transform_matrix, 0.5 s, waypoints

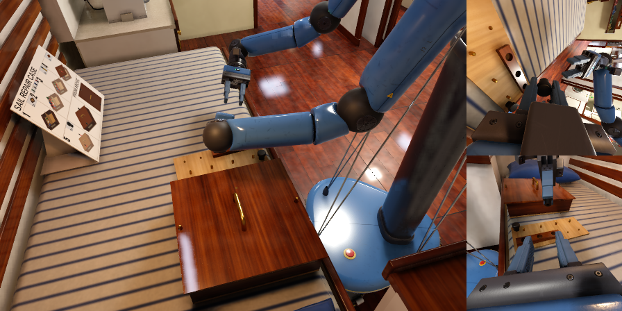R 540 -72 861, 0 94 -34, 96 9 26, 40. L 546 88 872, 7 -82 -56, -16 -56 81, 26. Base. Camera 402 825 1484, 12 -70 -70, -99 -11 -7
right matrix: -0.271 0.963 0.002 0.540 0.328 0.091 0.940 -0.072 0.905 0.255 -0.341 0.861; gripper: 0.040
left matrix: 0.985 -0.159 0.073 0.546 -0.030 -0.565 -0.825 0.088 0.172 0.810 -0.561 0.872; gripper: 0.026
base: 0.000 0.000 0.000

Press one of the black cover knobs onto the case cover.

right matrix: -0.488 0.867 -0.103 0.541 0.552 0.398 0.733 -0.168 0.676 0.301 -0.672 0.873
left matrix: 0.997 -0.057 0.042 0.589 -0.038 -0.932 -0.360 0.251 0.060 0.358 -0.932 0.883; gripper: 0.023
